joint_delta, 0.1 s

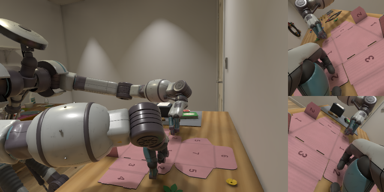R joints 104 36 -67 60 114 -76 -72, 884 -193 15, 1 15 -99, 2 99 15, 21, tips 24 29 134, 25 88 135, 9 54 92. L joints 104 30 -65 58 110 -77 -70, 890 124 13, 0 -15 -99, 2 99 -15, 21, tips 25 -29 133, 25 -87 135, 9 -54 93. Torso joints 364. Base. Camera 1033 -727 351, -32 93 -16, 95 32 -6

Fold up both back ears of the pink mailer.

R498497485501502514499501t500500500i500500500m500500500 L494496496500494509498501t500500501i500499500m500500500 T501 B500500500
